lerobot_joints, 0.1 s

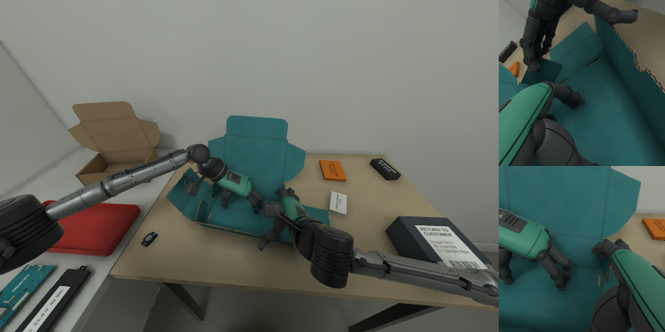R joints 65 47 -81 136 11 -75 118, 436 0 57, 23 54 -81, 96 -27 9, 96, tips 15 -36 106, 21 129 107, 6 130 107, -13 133 103, -30 123 86. L joints 72 46 -70 96 98 -65 -50, 492 87 16, 1 -1 -100, 1 100 -1, 90, tips 15 5 124, 24 -99 126, 8 -100 124, -9 -41 65, -21 -39 58. Torso joints 195. Base. Head 7 29. Camera 169 11 453, 77 11 -63, 12 -99 -2
{"right_j1.pos": 64.8, "right_j2.pos": 46.9, "right_j3.pos": -81.0, "right_j4.pos": 136.5, "right_j5.pos": 10.7, "right_j6.pos": -74.6, "right_j7.pos": 117.8, "right_grip.pos": 100, "right_thumb_x.pos": 14.7, "right_thumb_y.pos": -36.1, "right_thumb_z.pos": 105.7, "right_index_x.pos": 21.2, "right_index_y.pos": 129.5, "right_index_z.pos": 107.1, "right_middle_x.pos": 5.6, "right_middle_y.pos": 129.8, "right_middle_z.pos": 107.5, "right_ring_x.pos": -13.5, "right_ring_y.pos": 132.5, "right_ring_z.pos": 103.0, "right_little_x.pos": -30.1, "right_little_y.pos": 123.3, "right_little_z.pos": 85.5, "left_j1.pos": 72.3, "left_j2.pos": 46.2, "left_j3.pos": -69.8, "left_j4.pos": 96.5, "left_j5.pos": 98.3, "left_j6.pos": -64.7, "left_j7.pos": -50.0, "left_grip.pos": 93, "left_thumb_x.pos": 14.6, "left_thumb_y.pos": 5.4, "left_thumb_z.pos": 124.2, "left_index_x.pos": 23.8, "left_index_y.pos": -98.6, "left_index_z.pos": 125.8, "left_middle_x.pos": 8.0, "left_middle_y.pos": -100.0, "left_middle_z.pos": 123.9, "left_ring_x.pos": -9.5, "left_ring_y.pos": -40.9, "left_ring_z.pos": 64.6, "left_little_x.pos": -21.2, "left_little_y.pos": -39.2, "left_little_z.pos": 58.5, "t1.pos": 195.2, "forward.pos": 0.0, "left.pos": 0.0, "turn_left.pos": 0.0, "pan.pos": 7.0, "tilt.pos": 28.5}

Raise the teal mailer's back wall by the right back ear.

{"right_j1.pos": 63.1, "right_j2.pos": 46.7, "right_j3.pos": -82.8, "right_j4.pos": 135.7, "right_j5.pos": 4.7, "right_j6.pos": -73.6, "right_j7.pos": 118.9, "right_grip.pos": 100, "right_thumb_x.pos": 14.8, "right_thumb_y.pos": -36.0, "right_thumb_z.pos": 105.7, "right_index_x.pos": 21.5, "right_index_y.pos": 130.1, "right_index_z.pos": 107.1, "right_middle_x.pos": 0.6, "right_middle_y.pos": 128.7, "right_middle_z.pos": 108.6, "right_ring_x.pos": -11.4, "right_ring_y.pos": 127.0, "right_ring_z.pos": 107.0, "right_little_x.pos": -30.2, "right_little_y.pos": 124.4, "right_little_z.pos": 83.8, "left_j1.pos": 72.2, "left_j2.pos": 45.6, "left_j3.pos": -70.7, "left_j4.pos": 95.4, "left_j5.pos": 97.3, "left_j6.pos": -64.9, "left_j7.pos": -49.6, "left_grip.pos": 92, "left_thumb_x.pos": 14.6, "left_thumb_y.pos": 5.0, "left_thumb_z.pos": 124.3, "left_index_x.pos": 23.3, "left_index_y.pos": -98.3, "left_index_z.pos": 125.9, "left_middle_x.pos": 6.2, "left_middle_y.pos": -98.8, "left_middle_z.pos": 125.3, "left_ring_x.pos": -9.5, "left_ring_y.pos": -40.9, "left_ring_z.pos": 64.6, "left_little_x.pos": -21.0, "left_little_y.pos": -39.2, "left_little_z.pos": 58.6, "t1.pos": 194.4, "forward.pos": 0.0, "left.pos": -0.1, "turn_left.pos": 0.0, "pan.pos": 7.0, "tilt.pos": 28.5}
